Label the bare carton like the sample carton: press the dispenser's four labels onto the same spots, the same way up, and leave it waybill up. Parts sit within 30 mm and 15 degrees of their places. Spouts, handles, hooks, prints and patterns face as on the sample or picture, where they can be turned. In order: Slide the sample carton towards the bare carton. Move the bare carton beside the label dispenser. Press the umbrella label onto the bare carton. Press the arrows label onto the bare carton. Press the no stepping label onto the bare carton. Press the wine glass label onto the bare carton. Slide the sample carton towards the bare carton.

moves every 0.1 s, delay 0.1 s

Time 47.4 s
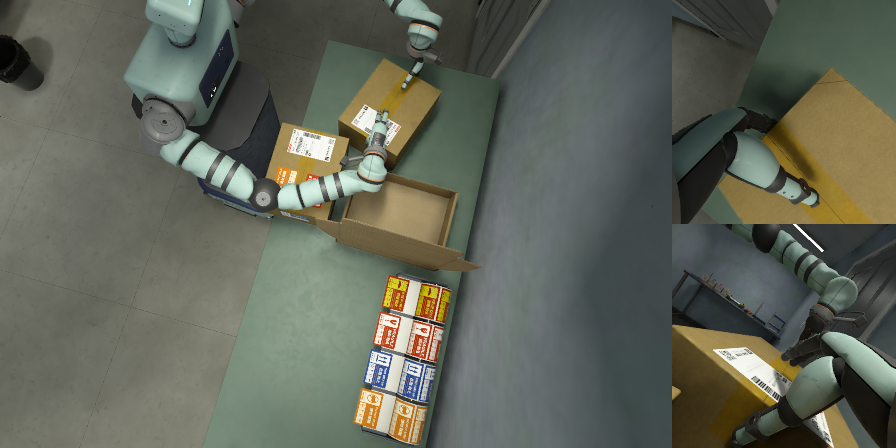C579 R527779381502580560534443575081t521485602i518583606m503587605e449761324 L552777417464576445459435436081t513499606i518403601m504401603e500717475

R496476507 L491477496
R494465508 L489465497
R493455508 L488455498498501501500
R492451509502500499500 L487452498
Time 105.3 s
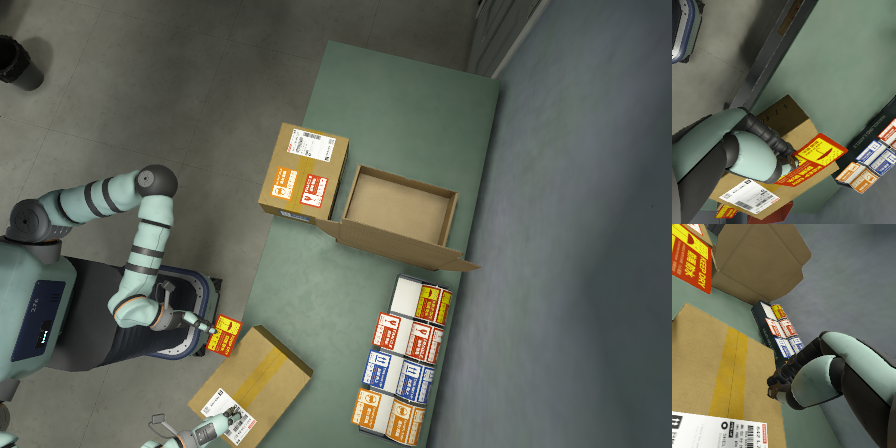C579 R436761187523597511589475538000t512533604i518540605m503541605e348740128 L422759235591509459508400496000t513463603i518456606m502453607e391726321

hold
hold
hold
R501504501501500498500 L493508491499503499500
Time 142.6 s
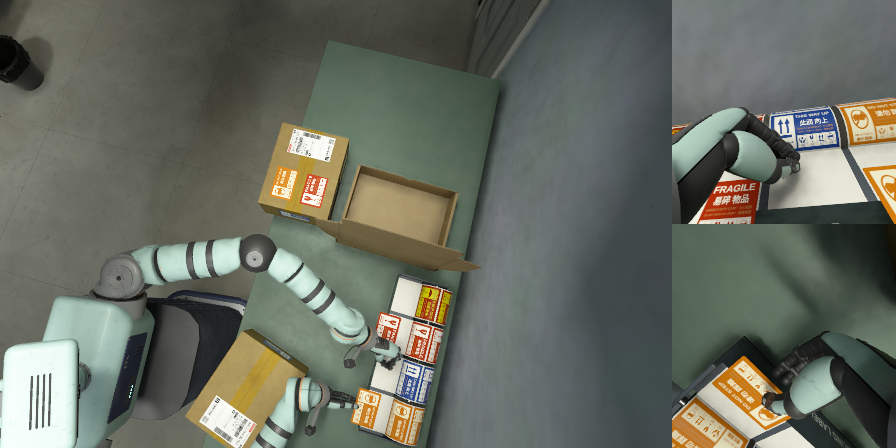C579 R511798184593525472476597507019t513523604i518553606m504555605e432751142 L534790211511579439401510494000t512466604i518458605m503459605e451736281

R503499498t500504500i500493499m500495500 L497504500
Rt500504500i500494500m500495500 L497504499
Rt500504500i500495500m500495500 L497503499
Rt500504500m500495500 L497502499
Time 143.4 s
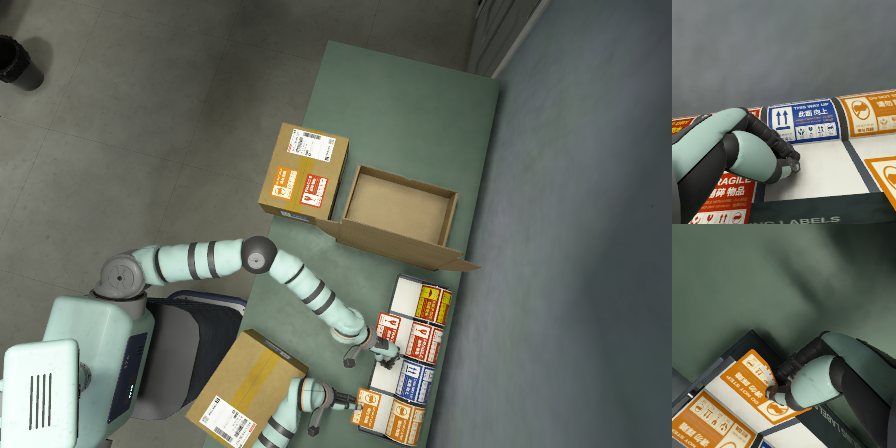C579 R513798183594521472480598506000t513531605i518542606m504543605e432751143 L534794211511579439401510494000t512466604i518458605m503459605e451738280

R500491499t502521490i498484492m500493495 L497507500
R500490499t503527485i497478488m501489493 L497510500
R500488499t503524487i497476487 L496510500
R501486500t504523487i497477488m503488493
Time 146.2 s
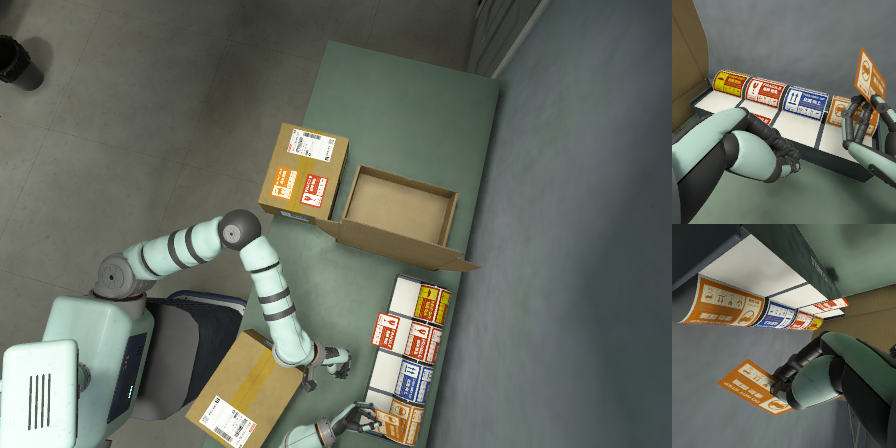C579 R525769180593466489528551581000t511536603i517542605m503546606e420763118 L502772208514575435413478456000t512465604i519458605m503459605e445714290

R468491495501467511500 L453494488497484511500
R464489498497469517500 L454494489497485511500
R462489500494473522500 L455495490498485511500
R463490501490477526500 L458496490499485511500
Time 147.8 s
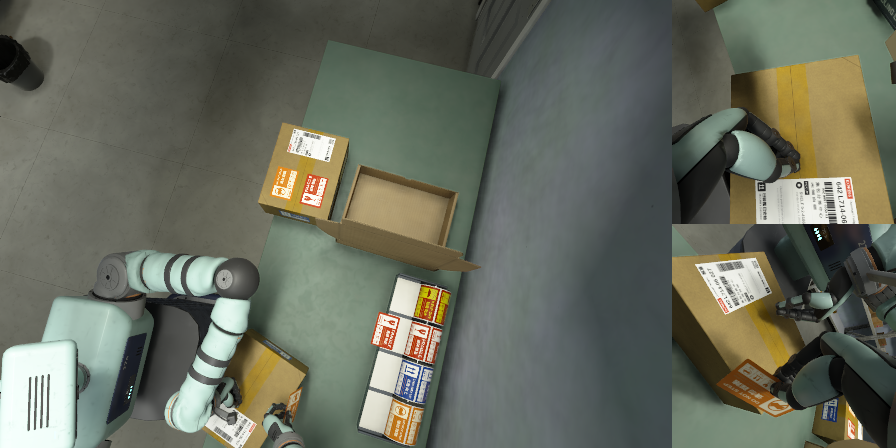C579 R466761188522596515414512549000t511536603i517542606m503546606e421702131 L435771191522578442500440420000t512465604i518458605m503459605e446710263

R481506517489504508500 L489505498499497504500
R490503508495502504500 L495502499499498502500
R496500502 L498500499
hold
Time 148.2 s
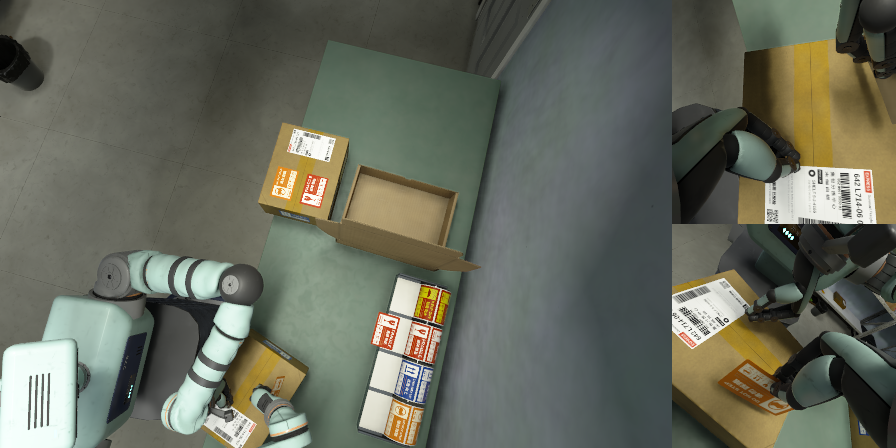C579 R458764195509599494415510552000t511536603i517542606m503546606e423700141 L430774190521579442509439421000t512465604i518458605m503459605e448714261

hold
hold
hold
R498498501 L500499501
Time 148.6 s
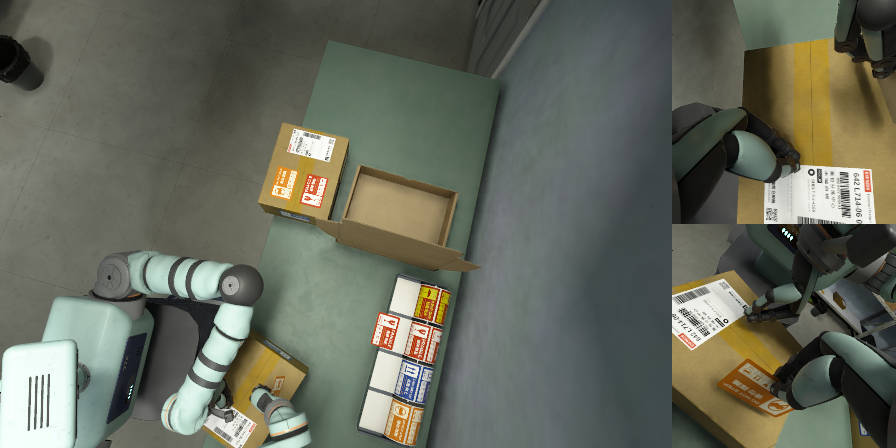C579 R458764195508599494415510552000t511536603i517542606m503546606e423700141 L430774190521579442509439421000t512465604i518458605m503459605e448714261

R498498501 L501499501
R499498501
hold
hold
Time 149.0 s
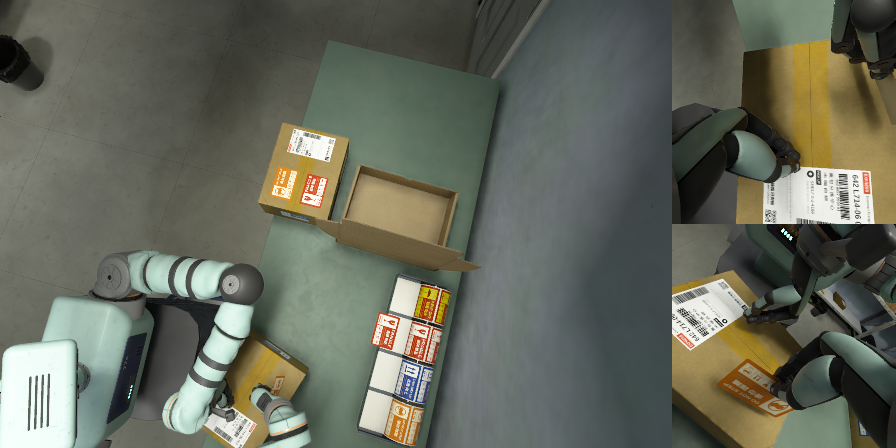C579 R457764196509599495415510552000t511536603i517542606m503546606e423700142 L431774190521579442509439421000t512465604i518458605m503459605e448714261

R499501500500502499500
R499503500501505499500 L499500501
R500507500501510500500 L499502501
R500510500501513500500 L499503500
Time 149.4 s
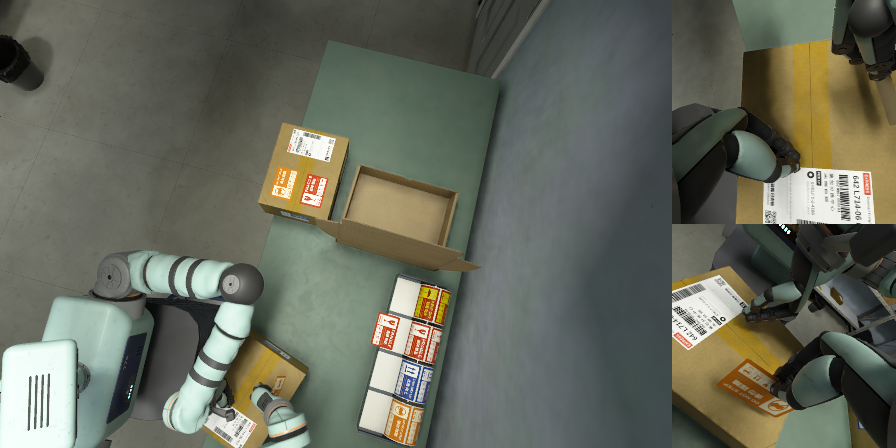C579 R458765196509599495417510555000t511536603i517542606m503546606e423700140 L431774190521579442509439421000t512465604i518458605m503459605e448714261

R496510501502511501500 L499503500
R492509504504507504500 L499504500
R490509506505503506500 L499504500
R489510506505501507500 L499503501
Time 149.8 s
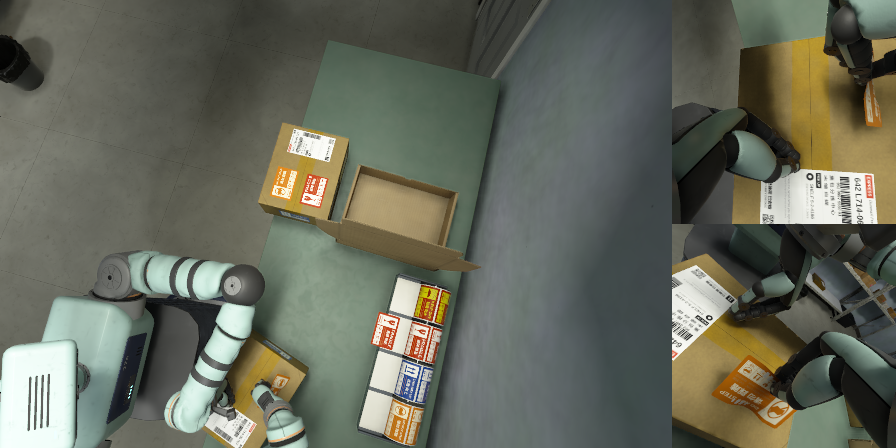C579 R456770197504600498427504568000t511536603i517542606m503546606e424703136 L431777190521579442509439421000t512465604i518458605m503459605e448715261

R490510506505500508500 L500502501
R493511504505500509500
R497510501506500509500 L499500500
R500507499505500507500
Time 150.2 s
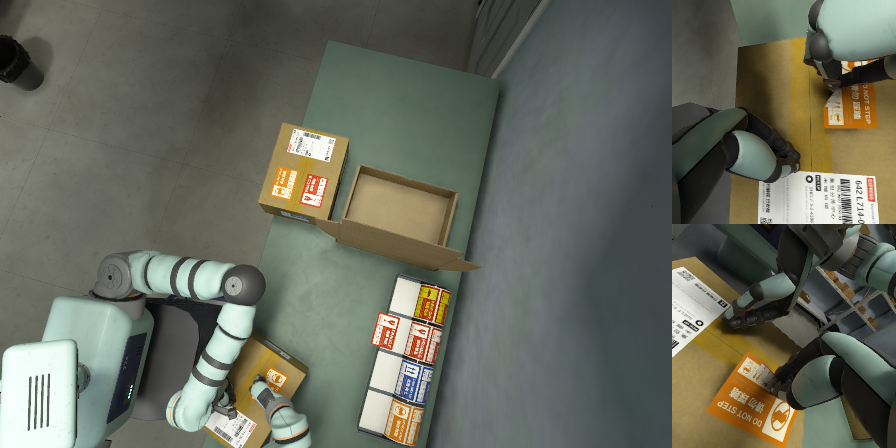C579 R452775199491599505428490568000t511536603i517542606m503546606e426709135 L431778190521579442509439421000t512465604i518458605m503459605e448716261

R500503499503500504500t502511495 Li500502499
hold
R499499501
hold
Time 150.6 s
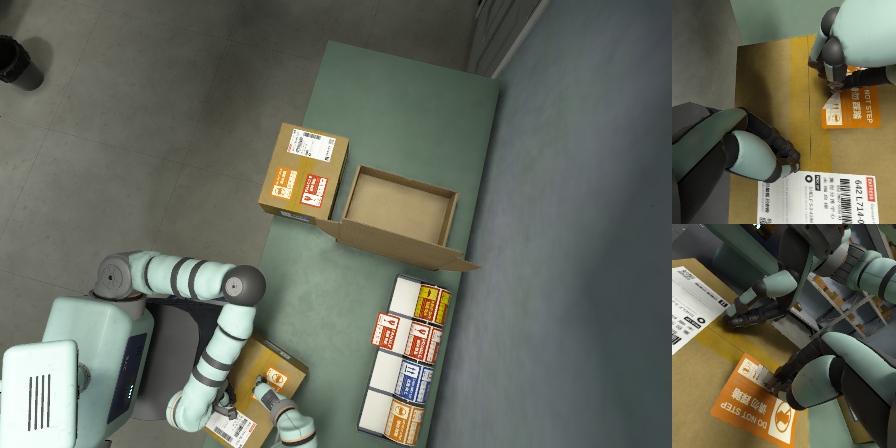C579 R453777199486599509429483568000t511536602i517542606m503546606e428714135 L431778190521579442509439421000t512465604i518458605m503459605e448716261

R499499500500500501500 Lt500497499
R501501498503500505500 Li499503499
R503503497506500510500
R503504498507500511500
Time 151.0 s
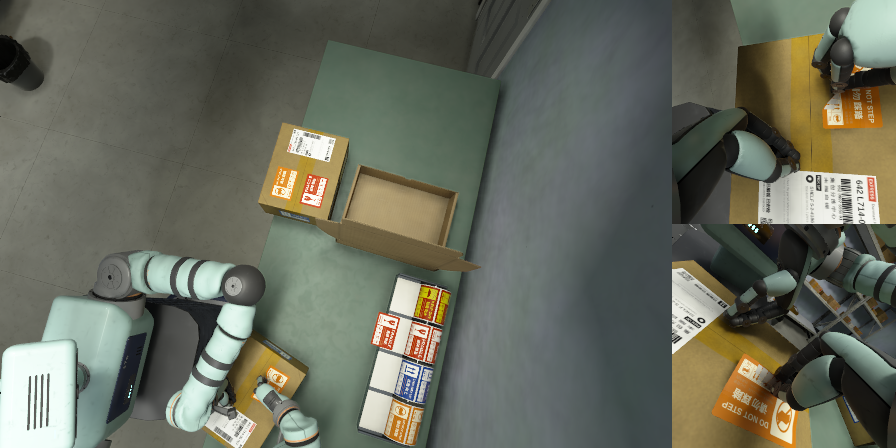C579 R453778198480597512430477567000t511536602i517542606m503546606e428716135 L431778190521579442509439421000t512465604i518457605m503459605e448716261

R502505499506500510500
R500503500504500506500
R499502500 L498499501
L498504501
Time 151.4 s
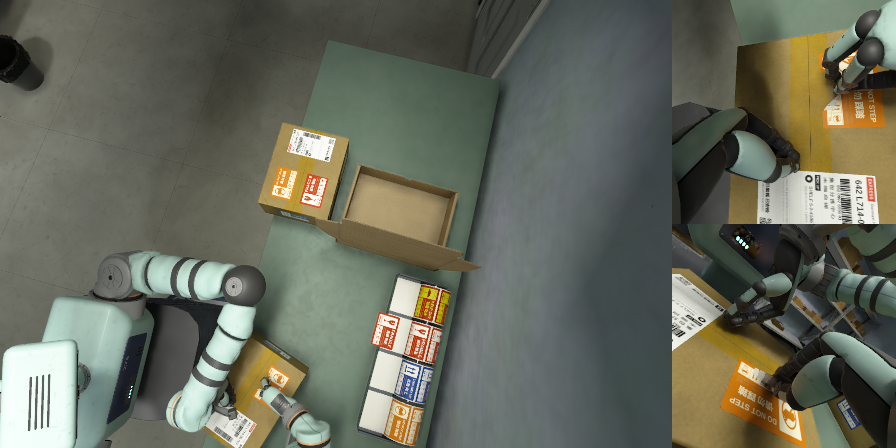C579 R454779198468593520433463565000t511536602i517542606m503546606e430723136 L431778190521579442509439421000t512465604i518458605m503459605e448716261

R498501501 L499509501
L500506500
L500502500
hold
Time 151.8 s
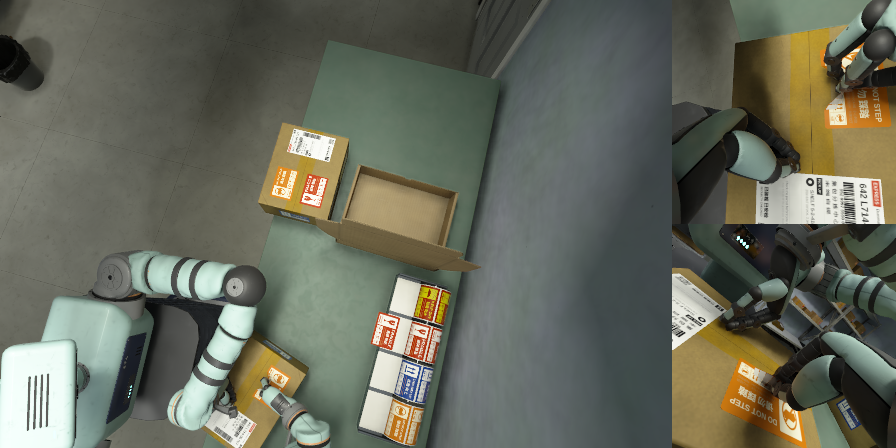C579 R454779198468593520433463565000t511536602i517542606m503546606e430724136 L431780190521579442509439421000t512466604i518458605m504462604e449718261

hold
R499497500
R499494500
R499494501
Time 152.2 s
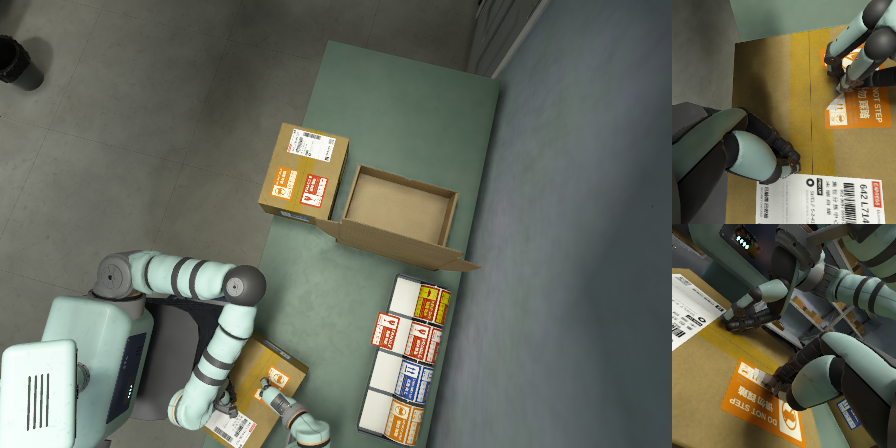C579 R454779198468593520433463565000t511536602i517542606m503546606e430724136 L431781190521579442510439421000t512466604i518459605m504462603e449718261

L499501499500500500500
R498495500 Li500501500
hold
hold
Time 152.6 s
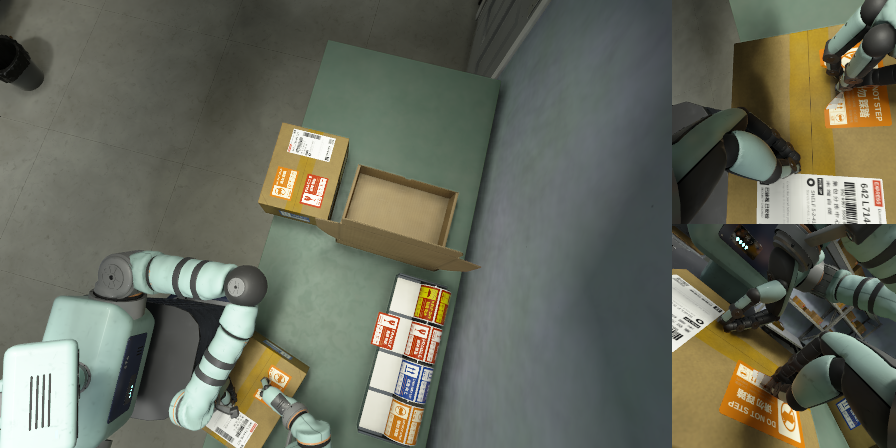C579 R454779198468593520433464565000t510536602i517542605m503545606e430723136 L431781190521579442510439421000t512467604i518459605m504462603e449718261

hold
L498501500
hold
Lt500496498
hold
Rt503510496i500494498m501496498
R498497500498500496500t501504498i500498499m500498499
R498497500495500492500t500499500i500501500m500501500
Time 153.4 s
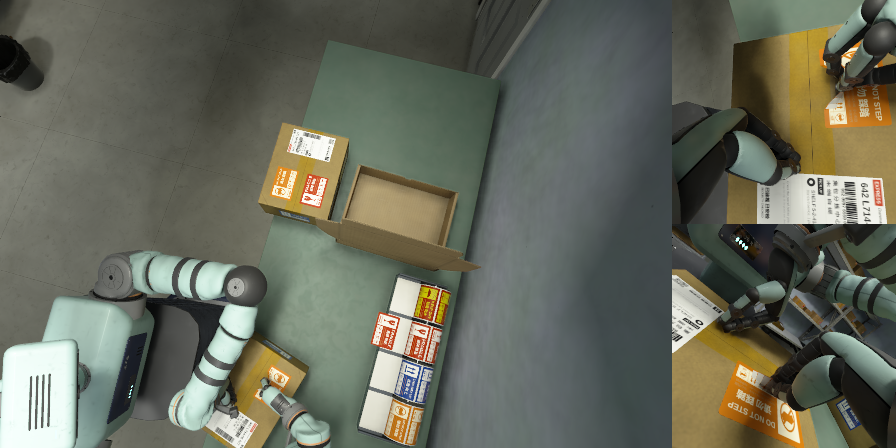C579 R454778198468593520433464565000t510536602i517542605m503545606e430723136 L431781190521579442510439421000t512467604i518460605m504463603e449718260

R498498500494500490500t500499500 Li500499500
R498498500493500489500t500499500i500503501m500503500
R498498500493500489500t500499500i500504501m500503500
R499498500493500489500t501496500i500507501m500505500e496482504
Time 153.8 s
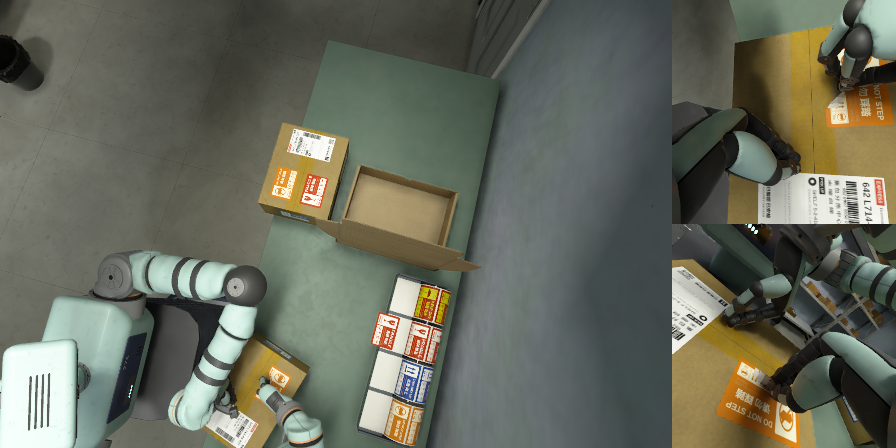C579 R454778198480597513430477567000t510533603i517542605m503546606e429717135 L431781190521579442510439421000t512467604i518460605m504463603e449718260

R499498500493500489500t502488501i500516499m500510499 Lt500496499i501499500
R498497500494500490500t502484501i500522498m500512499
R498497500496500493500t502488501i500518495
Rt501495501i500512497m500505499
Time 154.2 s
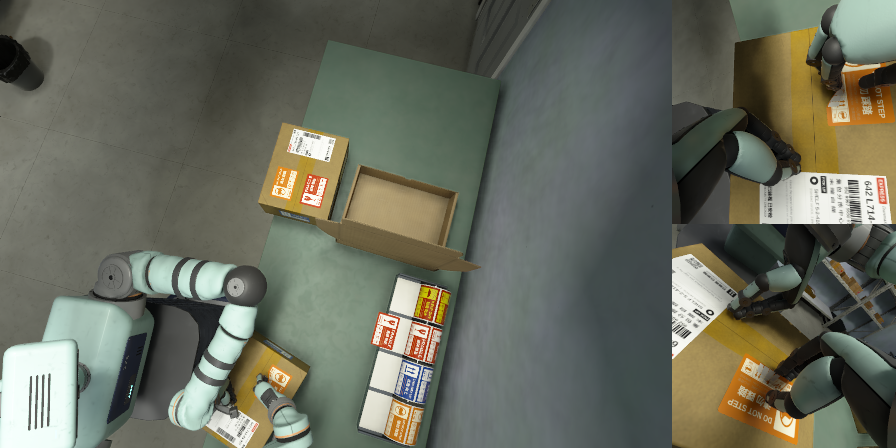C579 R454779198499600501427498569020t511523603i517555606m503557606e426709136 L431781190521579442510439421000t512468604i518461605m504463603e449718260

Ri501501501m500503499
Ri501497502
Ri500495502 Li500498500
Ri500497501
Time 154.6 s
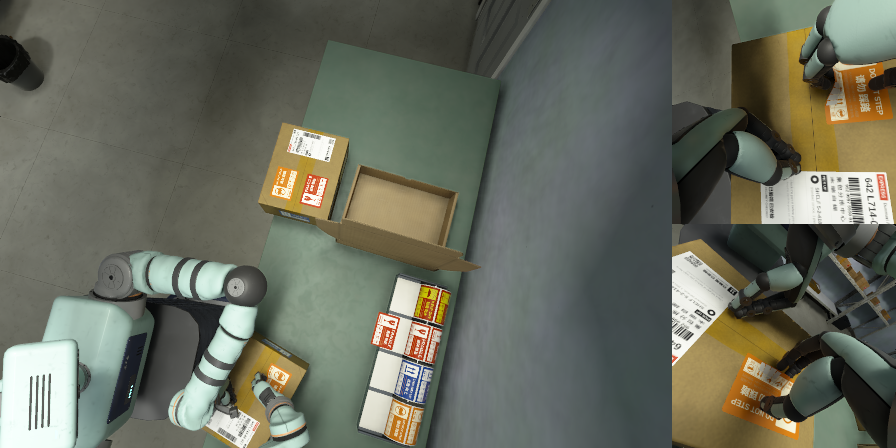C579 R455778198501600500427501569032t512518604i518563604m503562605e426708136 L431781190521579442510439421000t512468604i518461605m504463603e449718260

hold
Rm501499500
hold
Rm500499500
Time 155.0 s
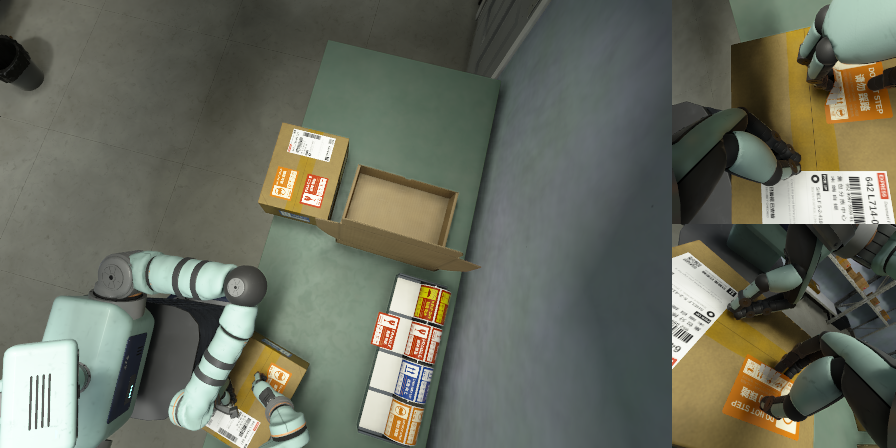C579 R454778198501600500427501569031t512518604i518561605m503562605e426708136 L431781190521579442510439421000t512468604i518460605m504463603e449718260

hold
hold
R496496502498500498500m500499500
R493493504497500495500
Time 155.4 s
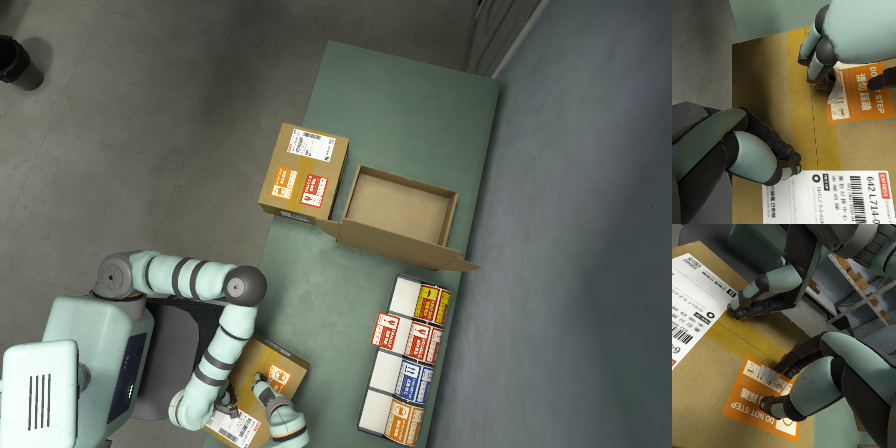C579 R454778198501600499427501569030t512518604i518561605m503561605e426708136 L431781190521579442510439421000t512468604i518461605m504463603e449718260

R493490504498500495500
R494488503498500497500
R498484501498500497500
R501482499 L499498500
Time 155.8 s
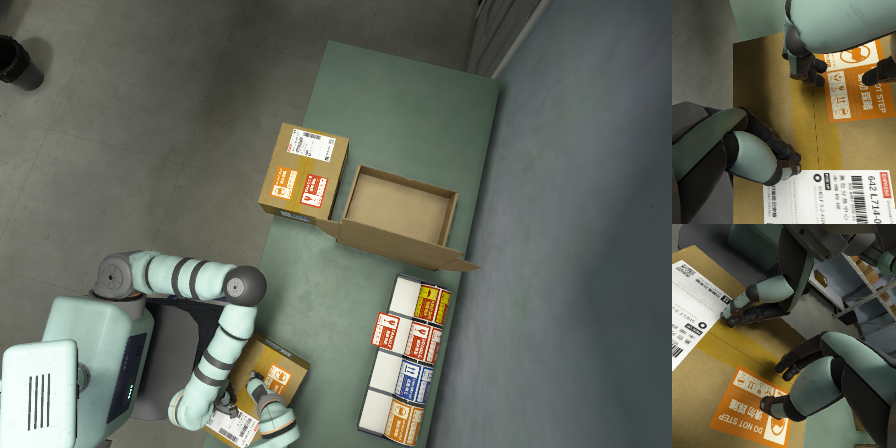C579 R452774199507600496428508568030t512518604i518561605m504560605e424703137 L431781190521579442510439421000t512468604i518460605m504463603e449718260

R502482498499500499500 L499491500
R503484498 L499485500
R501490499 L499488501
hold
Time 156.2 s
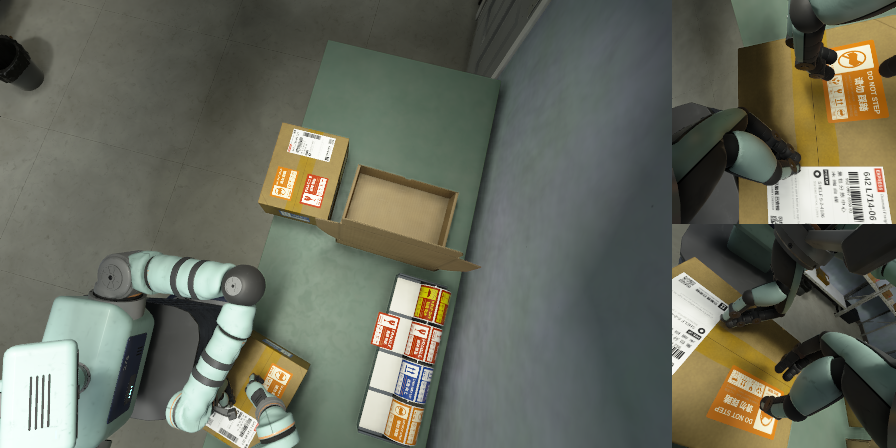C579 R454767198509599495428510568030t512518604i518561605m504560605e422699137 L431777190521579442510439421000t512467604i518460605m503460604e448716261

hold
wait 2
L494483502495499505500
L489466504488497510500
L488453508482496515500
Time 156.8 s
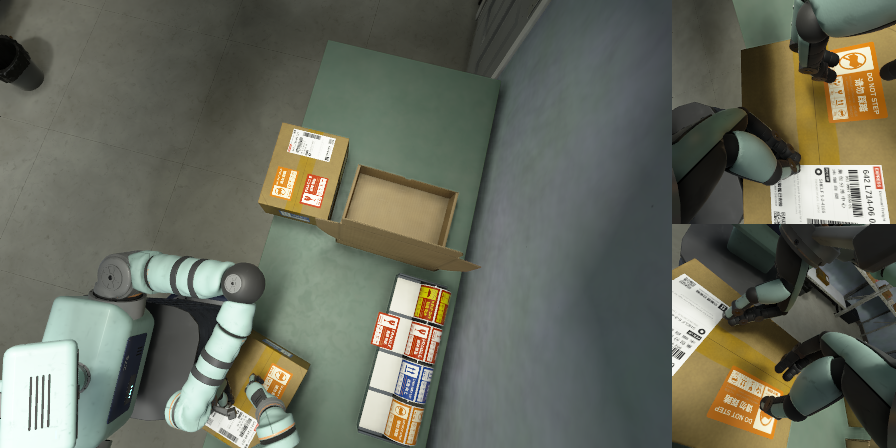C579 R454767198509599495428510568030t512518604i518561605m504560605e421699137 L430774190519577440512437423000t512467604i518460605m503460604e448715263

L490446512477495520500
L497446514474494522500
L504451515473494522500
L511457515473494522500
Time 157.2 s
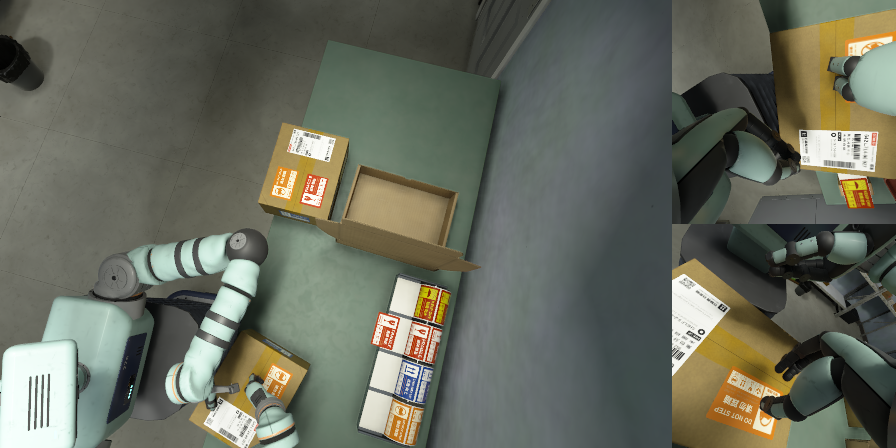C579 R454767198509599495428510568030t512518604i518561605m504560605e421699137 L426754193507561421533424444000t512467604i518460605m503460604e448721284

L516463515473494522500
L520468515473493522500
L523473515473493522500
L526478514473492522500
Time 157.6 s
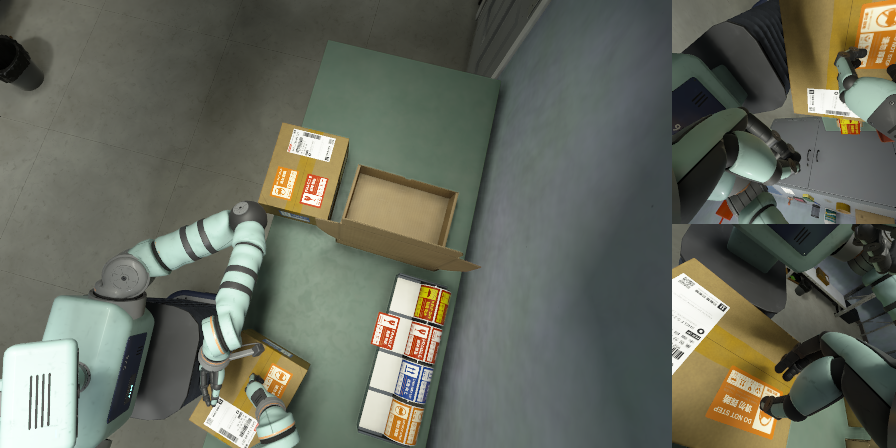C579 R454767198509599495428510568030t512518604i518561605m504560605e421699137 L432734201502521402565426486000t512467604i518460605m503460605e444738303

L529482513473491523500
L531486513474491523500
L533489512475491523500
L534493511476490524500
